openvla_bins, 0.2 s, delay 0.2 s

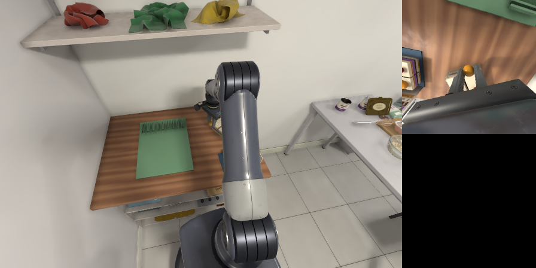R 57 -62 907, -1 64 77, -64 -59 49, 25. Base. Head -16 50. Camera 741, 0 -64 -77

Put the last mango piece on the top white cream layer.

133 126 131 128 128 128 55 128 128 128 128 128
